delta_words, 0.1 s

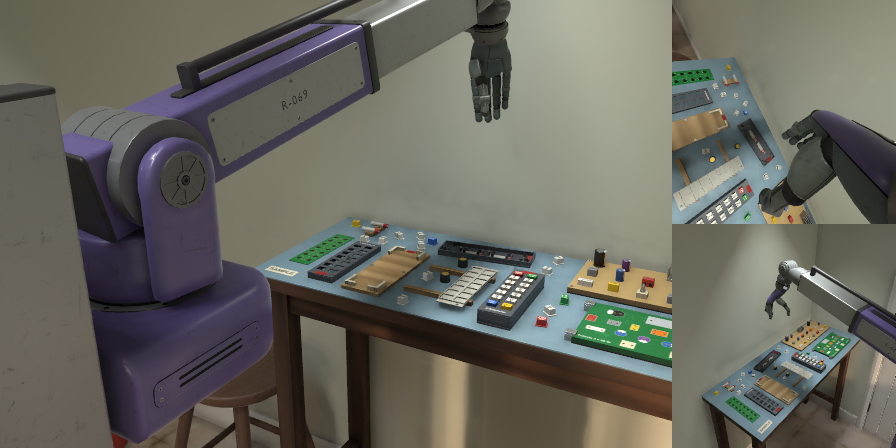R 265 245 1273, 3 94 -33, 15 32 93, 77, tips 15 2 122, 21 93 122, 4 94 123, -12 94 120, -28 94 102. Base. Camera 559, -1 34 94, 100 3 0

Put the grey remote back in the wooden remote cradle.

R right 9 down 69 away 17 tipaway 6 cw 5 close 13t500501500i500498501m500498500r500499500l500504498 B500500500
